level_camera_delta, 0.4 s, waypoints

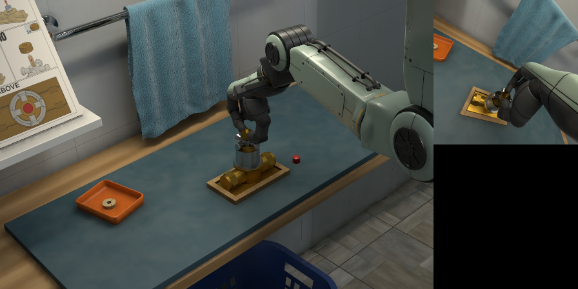R 26 692 1134, 0 100 0, -47 0 88, 9, tips 22 36 128, 24 74 131, 8 54 76, -13 52 67. Camera 814, -3 53 85, 100 6 0

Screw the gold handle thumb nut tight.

R501501498500546501491t501510497i502489495m500499501r500500500
